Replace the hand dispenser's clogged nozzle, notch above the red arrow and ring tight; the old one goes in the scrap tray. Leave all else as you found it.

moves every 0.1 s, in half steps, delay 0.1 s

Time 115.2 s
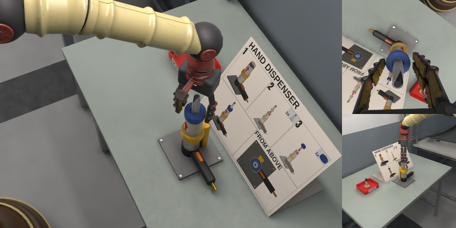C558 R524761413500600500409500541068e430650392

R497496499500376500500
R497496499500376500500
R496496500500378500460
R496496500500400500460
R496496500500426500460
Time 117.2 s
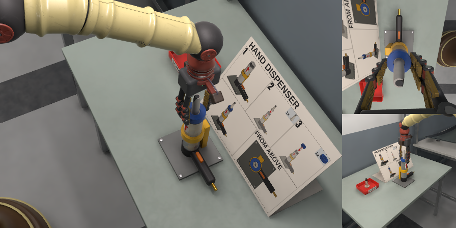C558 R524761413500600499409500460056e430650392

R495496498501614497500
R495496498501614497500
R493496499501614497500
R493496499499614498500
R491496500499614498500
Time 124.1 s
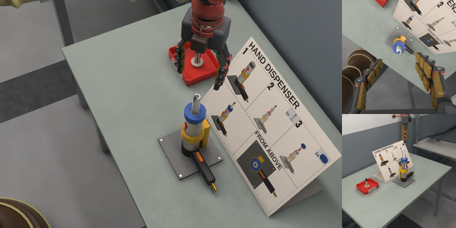C558 R524719413500600500593500463082e422635390

hold
hold
hold
hold
hold
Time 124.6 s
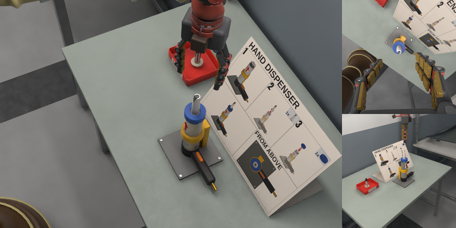C558 R524719413500600500593500463082e422635390

done
